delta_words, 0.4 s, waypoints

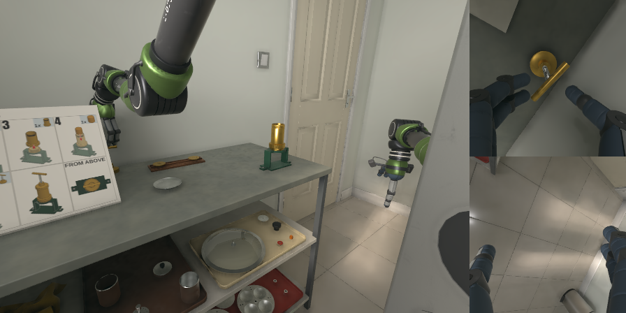R 581 369 765, 14 89 43, 35 -45 82, 126, tips 0 -75 146, 12 74 147, -12 74 147. L -481 183 792, -12 99 6, -88 -13 46, 42, tips 0 31 145, 12 -29 147, -12 -29 147. Base. Camera 1093, 0 30 95, 100 0 0

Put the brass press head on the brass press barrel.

R right 0i500500500m500500500 L left 5 down 77 away 3 tipaway 0 close 6t500497500i500503500m500502500 B500500500
